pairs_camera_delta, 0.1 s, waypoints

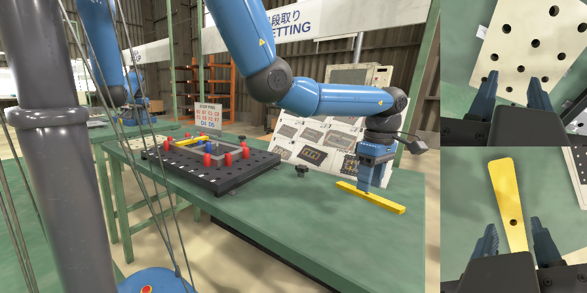R 412 105 573, 1 96 28, 89 -13 44, 46. L -407 -126 1062, 0 96 28, 88 13 -46, 42. Base. Camera 306, 0 -96 -29

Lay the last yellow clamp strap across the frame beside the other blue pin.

R: position x=+0 y=+4 z=+1 rotation rx=-0.1 ry=+0.0 rz=+0.2 | L: position x=+0 y=+0 z=+0 rotation rx=+0.0 ry=+0.1 rz=+0.1 | base forward=+0 left=+0 turn_left=+0.0
